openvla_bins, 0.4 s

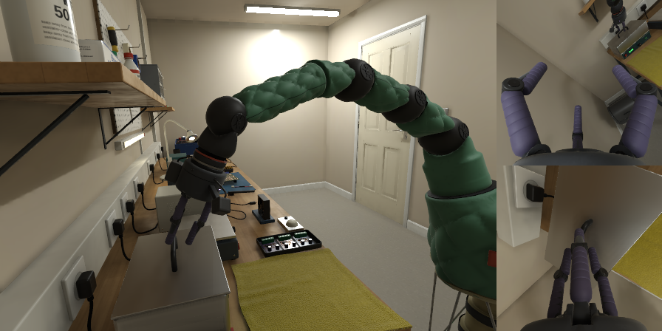R -136 134 492, -40 91 13, 35 2 94, 35. L 519 -119 262, -99 14 -9, -8 9 99, 102. Camera 428, -4 -98 -21

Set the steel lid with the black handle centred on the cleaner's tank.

161 125 167 97 177 138 39 128 128 128 128 128 128 255
